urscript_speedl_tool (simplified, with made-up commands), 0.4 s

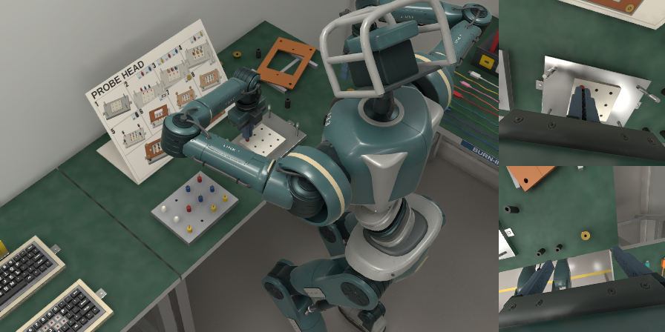R 315 1217 1356, -1 100 0, 68 0 73, 110. L -15 1293 1150, 0 100 0, 67 0 74, 3. Base. Camera 1357, -1 78 62, 100 1 0

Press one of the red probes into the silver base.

right: speedl(in_tool([0.000, 0.000, 0.000, 0.00, 0.00, 0.00]), a=5)
right: rq_move(0)
left: speedl(in_tool([-0.001, -0.002, 0.027, 0.00, 0.00, 0.00]), a=5)
left: rq_move(255)
set_base([0.000, 0.000, 0.000])
